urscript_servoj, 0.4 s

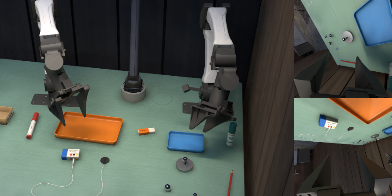R joints 18 -32 137 26 73 -15, 318 -172 135, 59 51 -62, -66 75 -1, 75. L joints -6 -29 133 40 73 44, 320 247 130, 58 -23 -78, -51 64 -58, 75. Camera 1489 139 1158, -79 -4 -62, -7 100 2
servoj([0.3215, -0.5609, 2.3881, 0.4564, 1.2660, -0.2696]) # right
rq_move(0) # right
servoj([-0.1010, -0.4974, 2.3217, 0.6953, 1.2770, 0.7728]) # left
rq_move(0) # left

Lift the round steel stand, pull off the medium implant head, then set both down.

servoj([0.4548, -0.4372, 2.2346, 0.5838, 1.2347, -0.3534]) # right
servoj([0.0659, -0.4508, 2.3528, 0.5577, 1.3235, 0.2624]) # left
